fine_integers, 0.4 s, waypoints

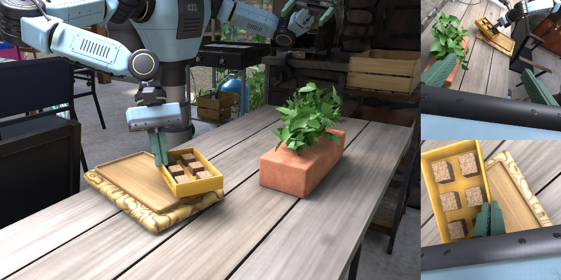R 398 -480 102, 36 -22 -91, -52 -86 0, 3. L 475 71 387, -7 -88 -47, -98 -3 21, 110. Camera 883 -957 409, -55 75 -36, 81 59 -1
39835,-48016,10155,28496,-7949,6279,281,47472,7124,38741,16400,-13964,7519,11000

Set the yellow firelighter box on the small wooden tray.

32698,-50101,9933,29829,-3975,6579,44,47454,7137,38739,16412,-13966,7515,11000
